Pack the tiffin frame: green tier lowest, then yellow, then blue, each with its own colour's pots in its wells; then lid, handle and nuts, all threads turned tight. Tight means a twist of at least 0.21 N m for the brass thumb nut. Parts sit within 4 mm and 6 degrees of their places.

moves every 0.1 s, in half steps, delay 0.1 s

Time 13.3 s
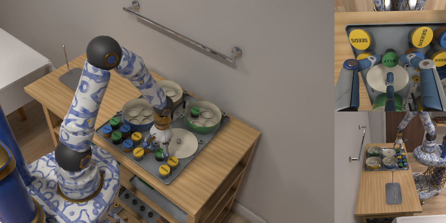C545 R505762456500600500466500594051t500466646i529517646m471517646e462632437

hold
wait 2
R500508500
R500518500
R500522500
R498520499
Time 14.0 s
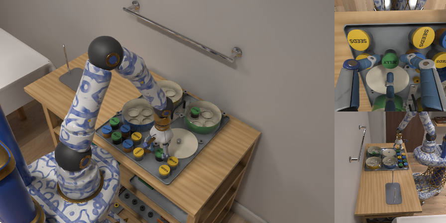C545 R505764455499600500466500594051t500466646i529517646m471517646e464634439

R498512499
hold
R500500500
hold
Rt500502500i498499500m502499500
Rt500508500i494496500m507496500
Rt500503500i499499500m502499500
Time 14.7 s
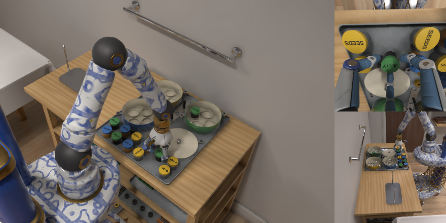C545 R505767455499600500466500594049t500467646i528516646m471516646e465635439

Rt500504499i495497499m506497499
Rt500508497i489494496m511494496
Rt500512496i484491494m516491494
R500498500
R500484500
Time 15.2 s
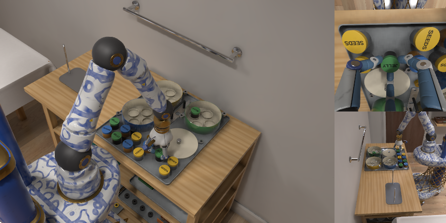C545 R505767455499600500466500594038t500473646i523513646m477513646e465635439

R501468503
R510454512497500501500
R523450526
R544458548496500503500
R562470567
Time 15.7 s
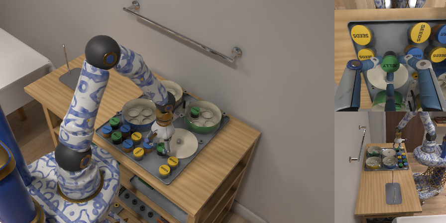C545 R508757459499600499466501594038t500473646i523513646m477513646e462633438

R571478576496500503500e527536551
R570476578496498503500e531540553
R571476579e536544548
R571476579499498502500
R572476577498500504500
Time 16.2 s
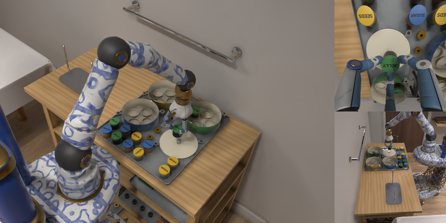C545 R527750480496600495465503594038t500473646i523513646m477513646e471644452

R572476577499500502500
R571478576499498502500
R564480572499498502500
R551500554
R532524533500500500500
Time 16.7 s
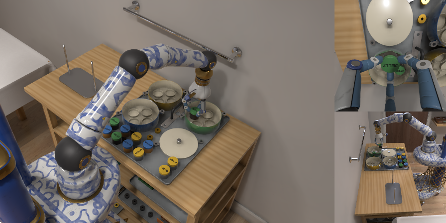C545 R545745500493599492464505593038t500473646i523513646m477513646e485664460

R516556517500500500500
R505578507500500500500
R502570501
R501546498
R501522498
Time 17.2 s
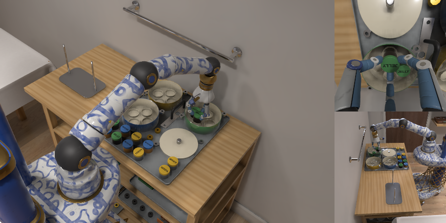C545 R548760503492599491464506593038t500473646i523513646m477513646e489674463

hold
hold
hold
hold
R500502500
R500506500
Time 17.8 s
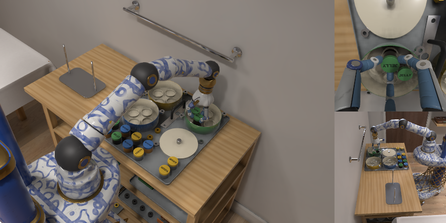C545 R548762503493599492464505593038t500473646i523513646m477513646e489674463

R500512500
R500516500
R500516500
R500510500
R500504500
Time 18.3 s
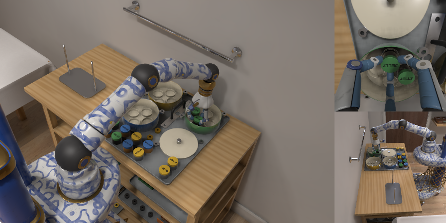C545 R548765503493599491464505593038t500473646i523513646m477513646e490676464

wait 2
Rt500508497i490494496m510494496
Rt500503499i496498499m504498499
Rt500499500i501500500m499500500
Rt500499500i501501500m499501500
Rt500498500i501501500m498501500
Rt500498500i502501500m498501500
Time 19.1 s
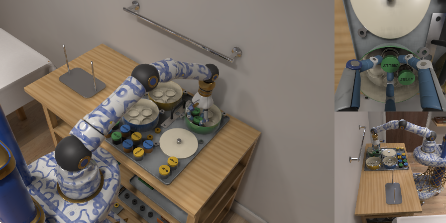C545 R548766503493599492464505593041t500471646i525514646m475514646e490676464

Rt500497500i502501500m498501500
hold
Ri502501500m498501500
Rt500499500i502501500m498501500
R500498500i502501500m498501500
R498486499t500499500
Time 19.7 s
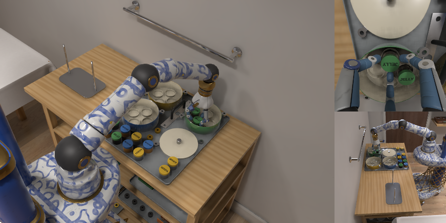C545 R548766503493599492464505593049t500468646i528516646m472516646e490676464

R496470498m499501500
R482450495500506500500i500501500e475462500
R463440489501512498500
R432454480499522497500
R407480471499532497500
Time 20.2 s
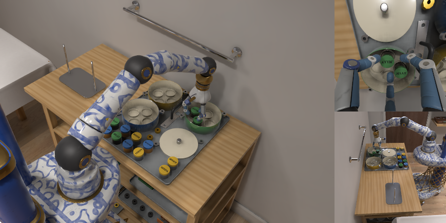C545 R540754500494600493473505596051t500467646i529517646m471517646e481662463

R390498469500540496500
R383506465500542496500
R378510465499542497500
R381512464499542497500
R381512464499544497500
